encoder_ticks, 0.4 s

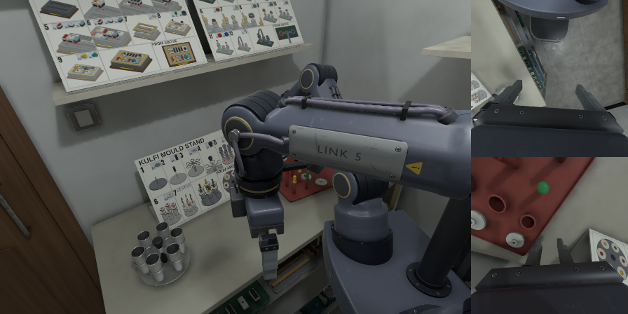R joints 78 29 12 85 -11 40 -29, 248 -676 81, 14 -9 -99, 56 83 1, 30. L joints -41 20 0 86 -15 88 43, 377 24 376, 0 0 -100, 0 100 0, 110. Torso joints 587. Base. Camera 424 317 727, -5 -86 -51, -99 11 -9
2939,2382,2188,3017,1922,2503,1713,30,1583,2278,2046,3021,1878,3047,2538,110,587,0,0,2048

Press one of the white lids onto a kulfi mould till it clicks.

3014,2516,2210,2780,1960,2588,1589,30,1583,2277,2046,3022,1878,3047,2537,110,587,0,0,2048
